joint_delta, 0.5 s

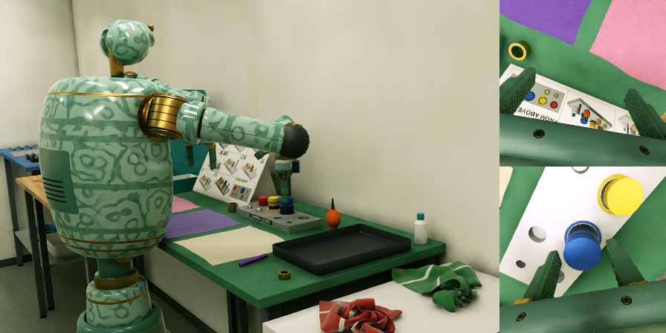R joints 76 48 -76 103 -140 110 -109, 477 -244 925, 0 0 -100, 81 58 0, 56. L joints 114 30 -110 111 125 -88 103, 431 108 1004, 1 -1 -100, 0 100 -1, 110. Torso joints 335. Base. Camera -801 -1448 1336, 67 72 -17, 72 -69 -5

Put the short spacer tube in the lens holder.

R523503500508509521494501 L499500500500500500500500 B500500500
